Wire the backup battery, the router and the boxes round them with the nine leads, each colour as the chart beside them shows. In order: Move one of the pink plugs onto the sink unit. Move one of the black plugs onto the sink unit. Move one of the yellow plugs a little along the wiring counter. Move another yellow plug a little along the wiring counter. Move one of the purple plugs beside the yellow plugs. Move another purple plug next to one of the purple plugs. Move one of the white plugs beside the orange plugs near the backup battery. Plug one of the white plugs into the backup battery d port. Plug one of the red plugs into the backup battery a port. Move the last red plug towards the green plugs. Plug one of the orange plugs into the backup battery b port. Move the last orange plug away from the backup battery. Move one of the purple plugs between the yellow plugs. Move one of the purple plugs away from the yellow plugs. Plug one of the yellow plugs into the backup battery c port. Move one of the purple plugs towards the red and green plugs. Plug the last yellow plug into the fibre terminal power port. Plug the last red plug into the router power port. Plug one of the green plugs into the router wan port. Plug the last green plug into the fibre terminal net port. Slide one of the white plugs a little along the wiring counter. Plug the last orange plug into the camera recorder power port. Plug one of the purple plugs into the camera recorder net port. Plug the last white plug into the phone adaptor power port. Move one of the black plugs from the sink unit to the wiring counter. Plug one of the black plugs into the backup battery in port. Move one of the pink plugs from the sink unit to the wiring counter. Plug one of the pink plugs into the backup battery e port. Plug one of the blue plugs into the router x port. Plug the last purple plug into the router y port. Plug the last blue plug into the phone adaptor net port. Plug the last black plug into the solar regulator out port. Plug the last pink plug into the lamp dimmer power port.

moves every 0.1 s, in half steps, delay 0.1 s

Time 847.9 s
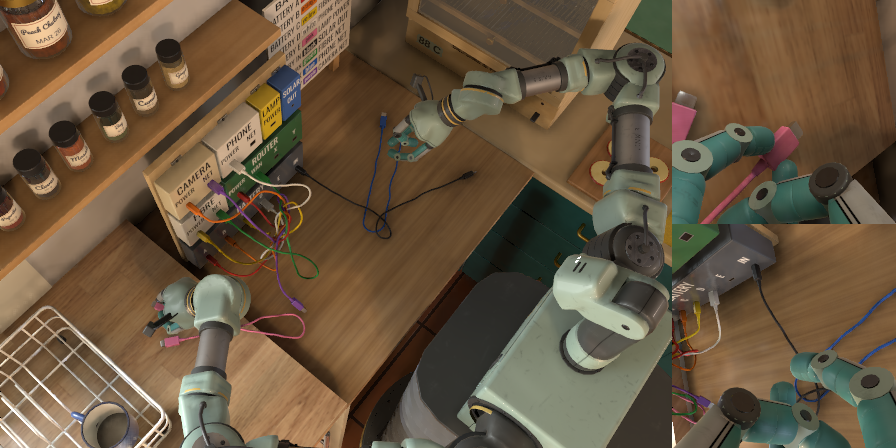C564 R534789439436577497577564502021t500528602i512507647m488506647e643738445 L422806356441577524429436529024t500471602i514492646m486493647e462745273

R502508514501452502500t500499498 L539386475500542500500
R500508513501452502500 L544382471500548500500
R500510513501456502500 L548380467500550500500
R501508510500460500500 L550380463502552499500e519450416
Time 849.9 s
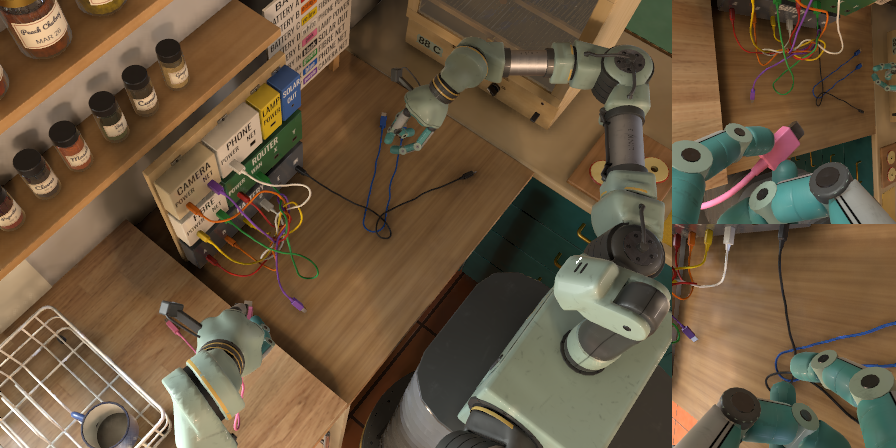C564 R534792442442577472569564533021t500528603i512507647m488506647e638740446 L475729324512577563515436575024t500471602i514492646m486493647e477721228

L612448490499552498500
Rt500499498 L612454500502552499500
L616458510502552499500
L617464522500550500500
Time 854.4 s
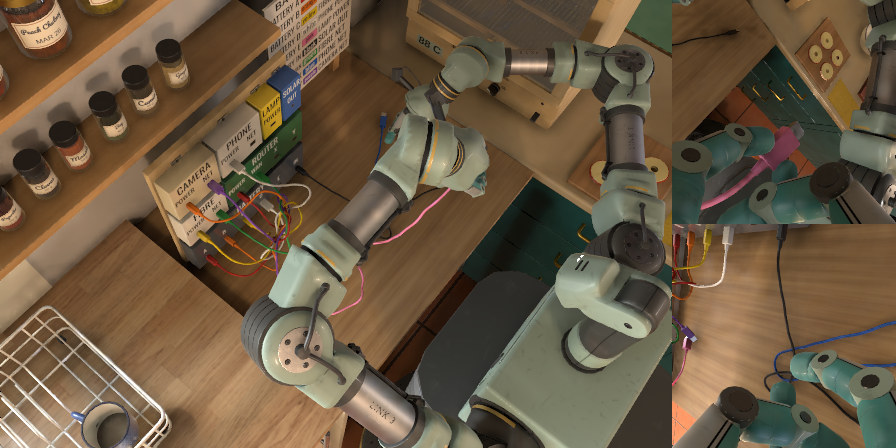C564 R535792443442577472569564533021t500528600i512507647m488506647e638740446 L560719387548577541558436550025t500471602i514492646m486493647e490690308

L550620560e516540578
Rt500501502 L541630549
L532638538
L527642532
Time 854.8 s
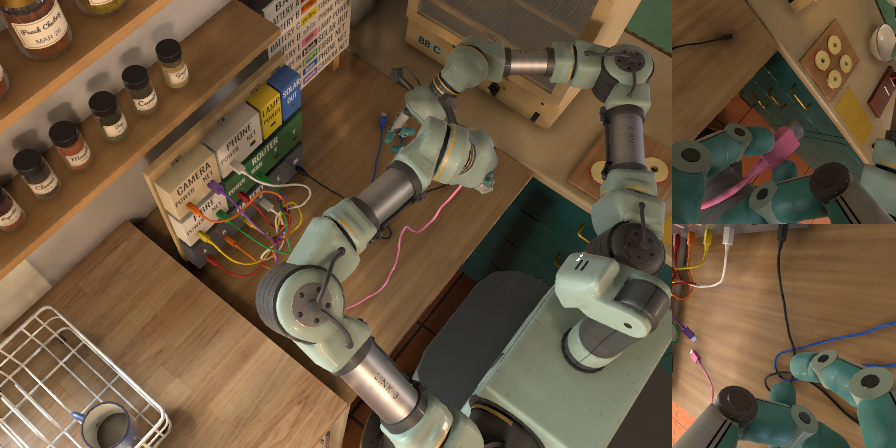C564 R535792443442577472569564533021t500528602i512507647m488506647e638740446 L567740397548577542558436550024t500471602i514492646m486493647e493696319

Rt500500498 L523646525
Rt500499498 L518648521
L517648520
L515648518
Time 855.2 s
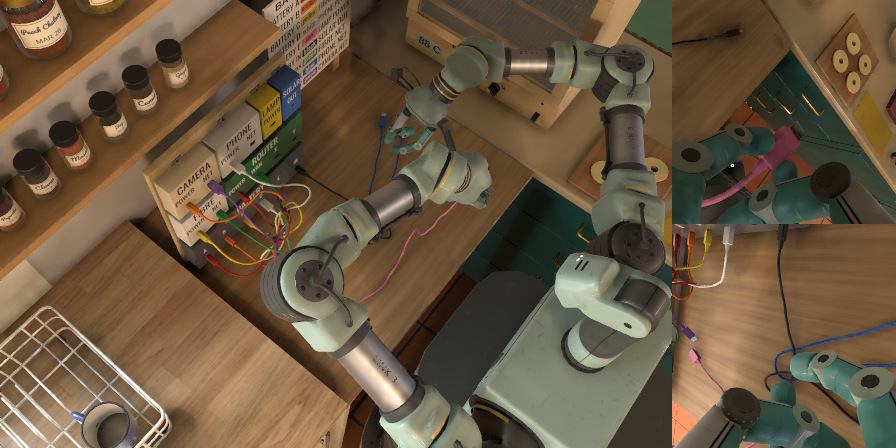C564 R535792443442577472569564533021t500528600i512507647m488506647e638740446 L571764401549577542558436550025t500471602i514492646m486493647e493706328

L515648518
Rt500500501 L515648518e518576556
L515648518501500502500
Rt500501502 L515648518
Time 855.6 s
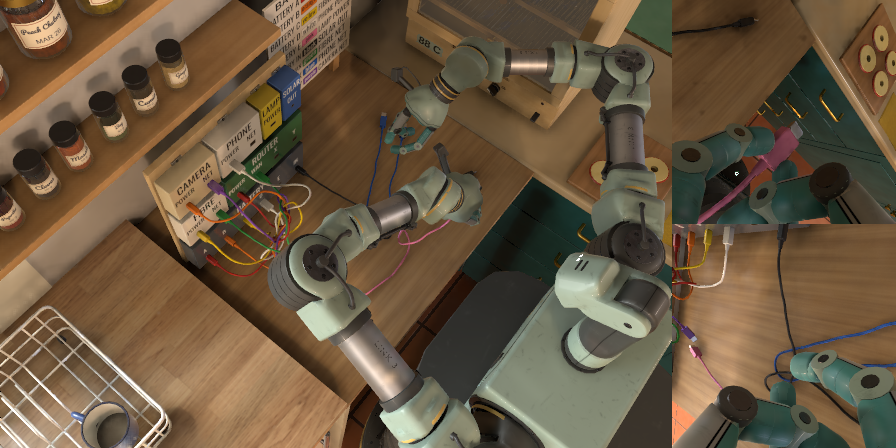C564 R535792443442577472569564533021t500528601i512507647m488506647e638740446 L573788405549577542558436550024t500471602i514492646m486493647e495718337

L514646517501502502500
L514642514503504500500
Rt500500498 L513628510502504499500
L514614507502504499500e518594527
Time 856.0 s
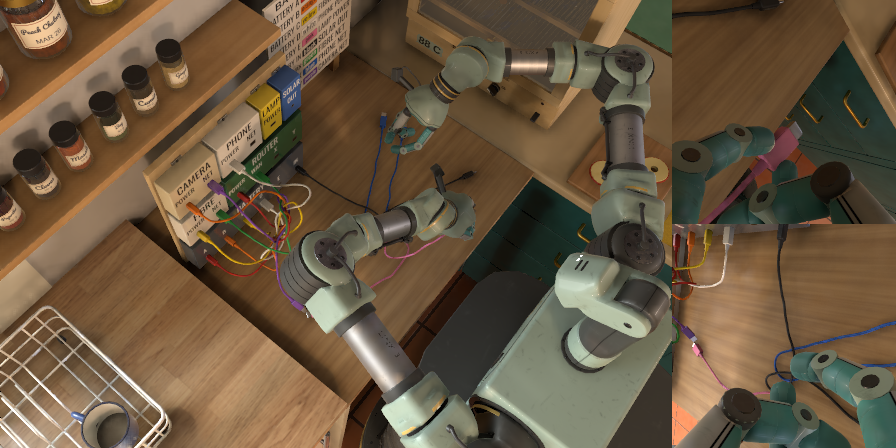C564 R535792443442577472569564533022t500529602i512507647m488506647e638740446 L575811408549577541559436549025t500471602i514492646m486493647e498734344

Rt500499498 L512594505500504500500
L510578502
L508558501
Rt500500501 L506542500
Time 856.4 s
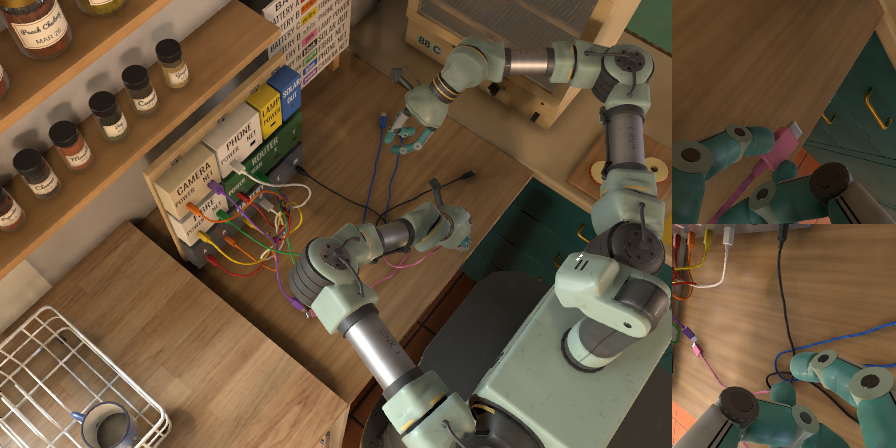C564 R535792443442577472569564533021t500528600i512507647m488506647e638740446 L577825410550577540560436548025t500471602i514492646m486493647e500745347

L504528499
Rt500501502 L503518497
L503508497
hold
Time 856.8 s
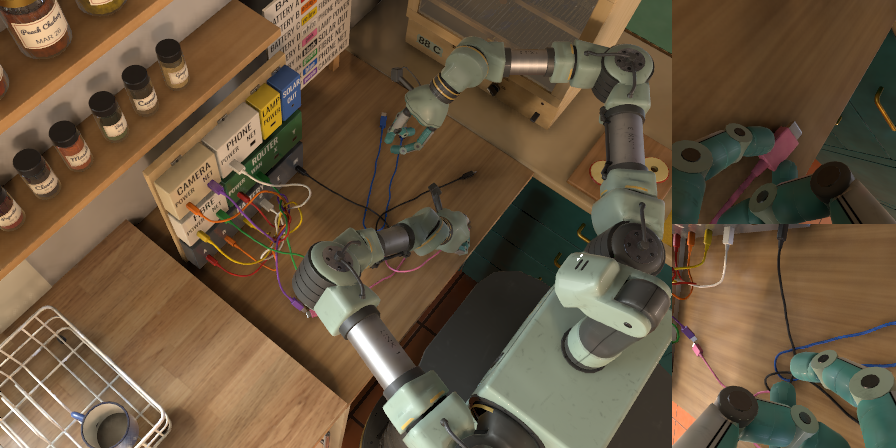C564 R535792443442577472569564533021t500528602i512507647m488506647e638740446 L577830410550577540560436548024t500471602i514492646m486493647e501749347

Rt500500498
Rt500499498
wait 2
Li507496500m493496500
Rt500500501 Li508495499m492495499
hold
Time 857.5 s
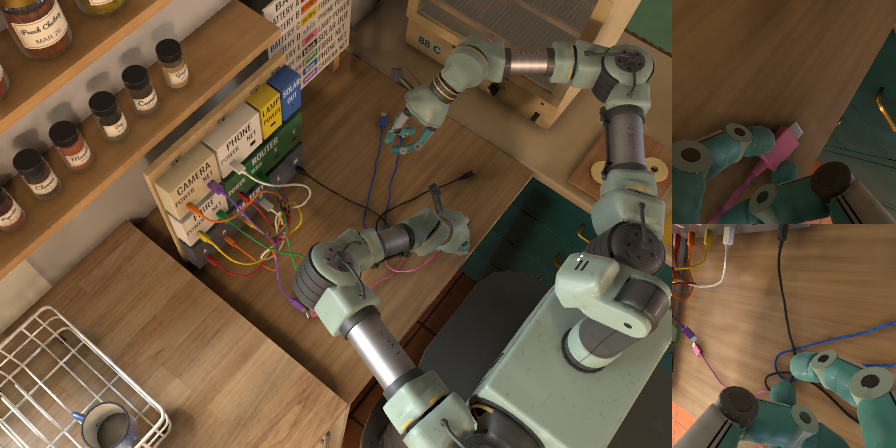C564 R535792443442577472569564533021t500528600i512507647m488506647e638740446 L577830410550577540560436548027t500471602i516492646m485492646e501749347

Rt500501502 Li509495499m491494499
Li508495501m492494501
Li506495504m493495504
Rt500500498
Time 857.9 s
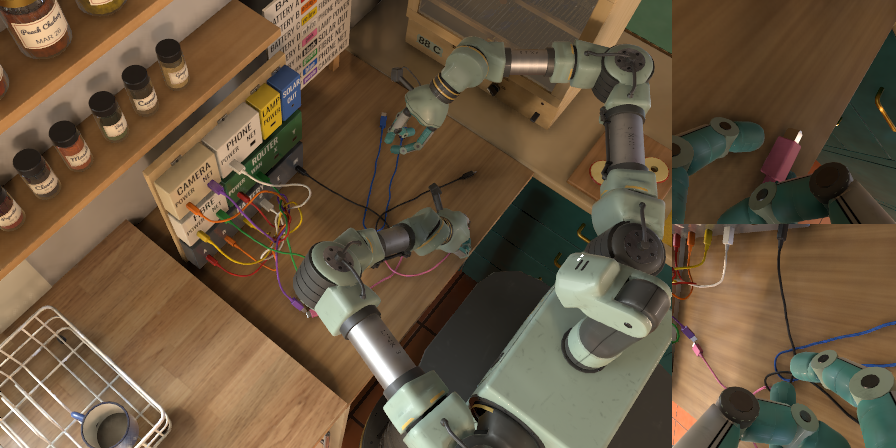C564 R535792443442577472569564533021t500528602i512507647m488506647e638740446 L577829410550577540560436548037t500471602i523488644m478488644e501749347

Rt500499498
Rt500499498 Li493503501m508503501
Li491502501m508503501
Lm509502501
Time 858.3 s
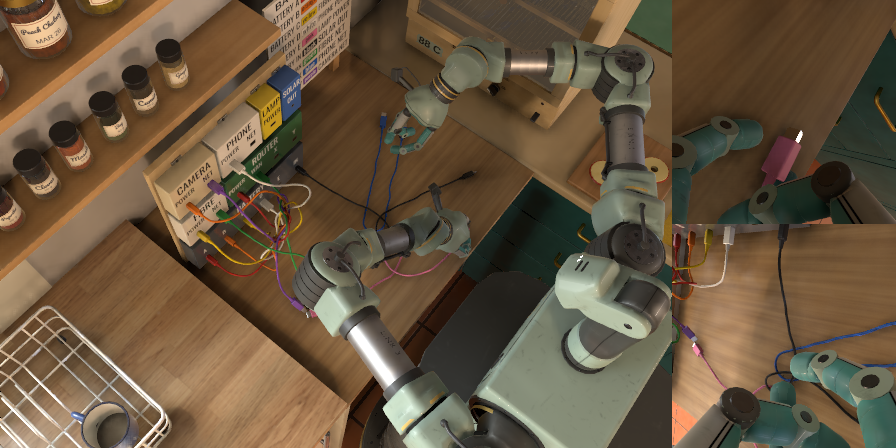C564 R535792442442577472569564533021t500528600i512507647m488506647e638740446 L577829410550577540560436548034t500471602i521490647m479490647e501749347

Rt500500501 Li491500500m509501500
Li496497500m505498500
Rt500501502 Li501495499m499495499
hold
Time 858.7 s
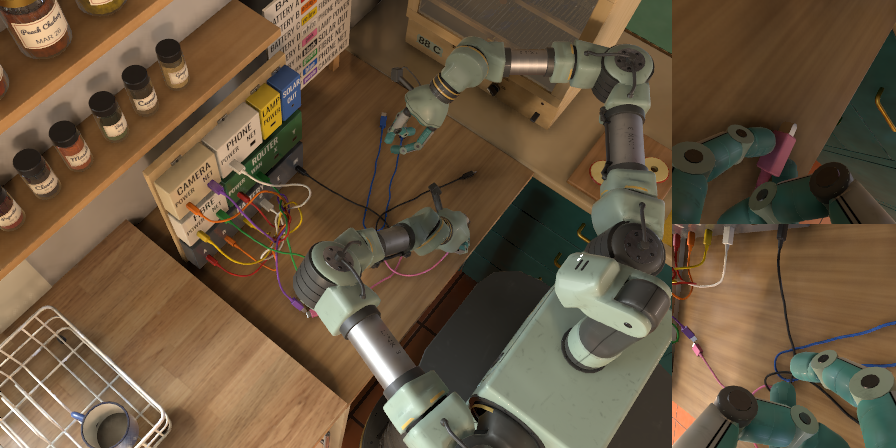C564 R535792443442577472569564533021t500528601i512507647m488506647e638740446 L577829410550577540560436548023t500471602i513492647m488493647e501749347

hold
Rt500500498
Rt500499498
hold
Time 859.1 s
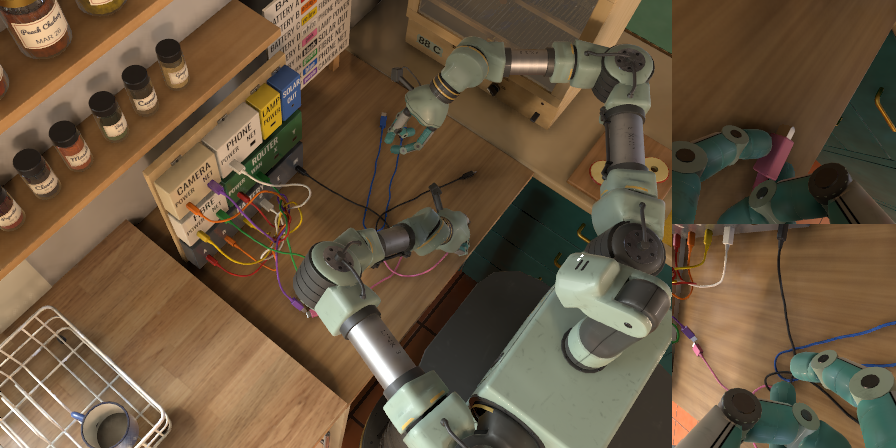C564 R535792443442577472569564533022t500529601i512507647m488506647e638740446 L577829410550577540560436548026t500471602i514490645m486490645e501749347

hold
L500496494
Rt500500501 L500494494
hold
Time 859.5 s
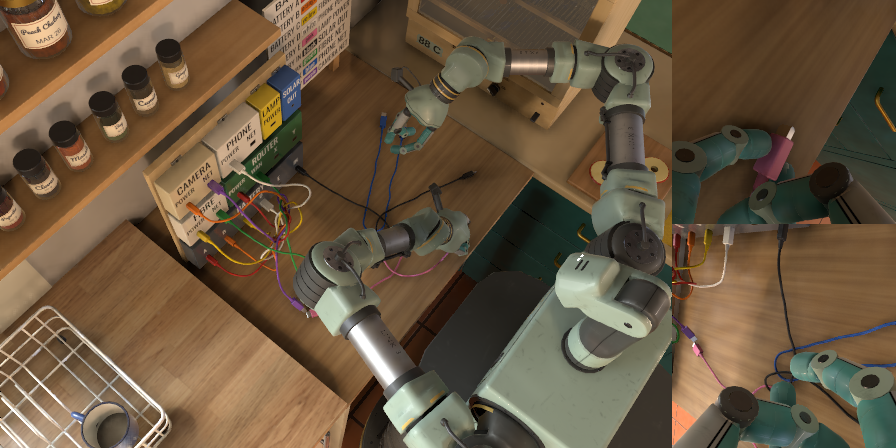C564 R535792443442577472569564533021t500528600i512507647m488506647e638740446 L577829410550577540560436548026t500471602i514489645m486490645e501749347

Rt500501502 Li507501502m493500502
Li511502502m490502502
Li513503502m487503502
Rt500500498 Li503500500
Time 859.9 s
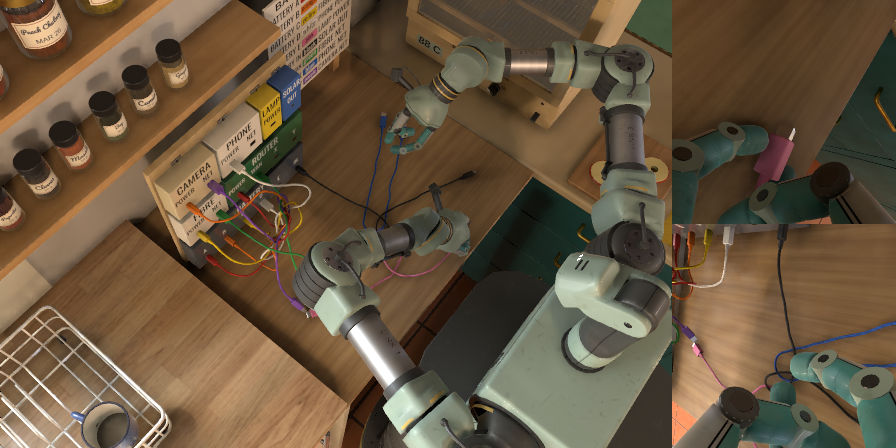C564 R535792443442577472569564533021t500528602i512507647m488506647e638740446 L577829410550577540560436548034t500471602i521490647m479491647e501749347

Rt500499498 Li497499500m501499500
Li494498499m506497499
Li495498499
Li496498499m508497498
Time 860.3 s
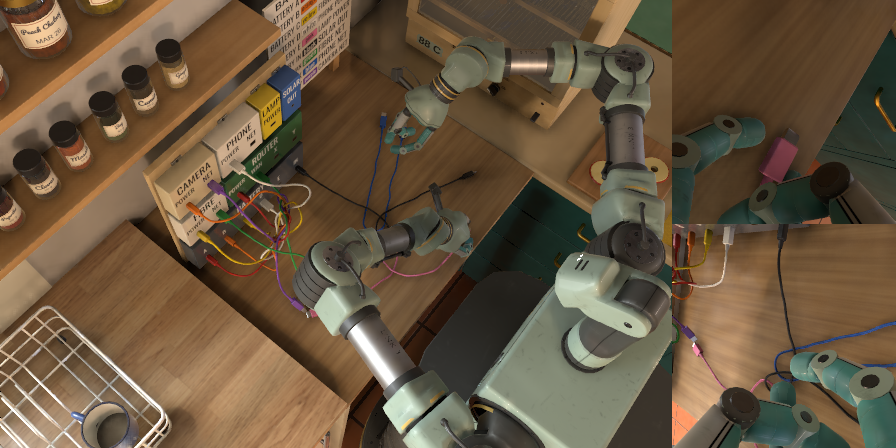C564 R535792443442577472569564533021t500528600i512507647m488506647e638740446 L577829410550577540560436548035t500471602i521490647m477490647e501749347

Rt500500501 Li499499500m509497498
Lm509496497
Rt500501502 Li502499500m505496498
Li508495500m492494499
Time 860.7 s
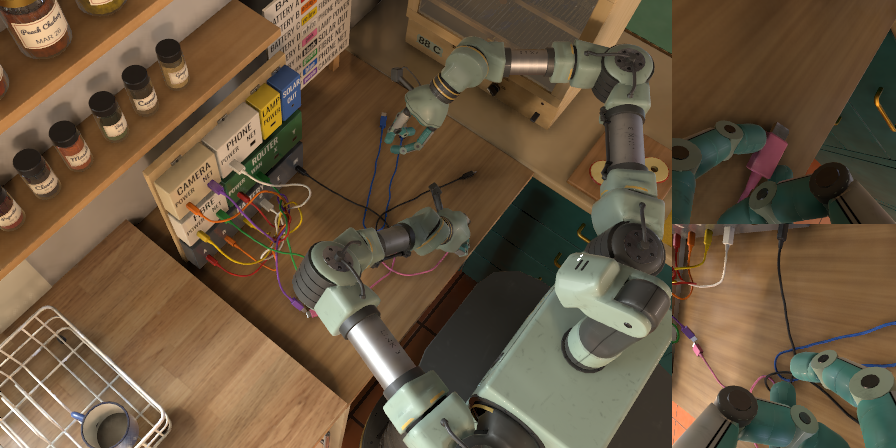C564 R535792443442577472569564533021t500528601i512507647m488506647e638740446 L577829410550577540560436548031t500471602i519489646m486487645e501749347

Li509494499m489498500
Rt500500498 Li508494499m486501500
Li509493500m482501502
Rt500499498 Li506493501m487500502
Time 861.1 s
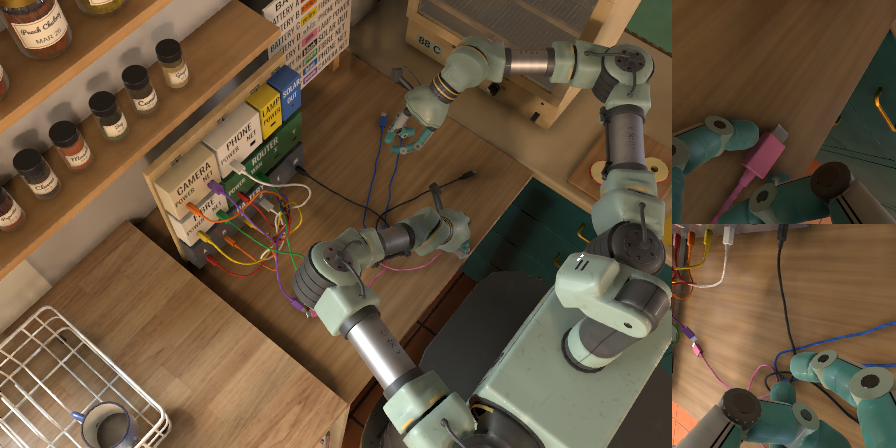C564 R535792443442577472569564533021t500529601i512507647m488506647e638740446 L577829410550577540560436548041t500471602i525486644m476486644e501748347

Li504494503m499499502
Li497497503m507498501
Rt500500501 Li491500502m515496500
Li490500502m517494500
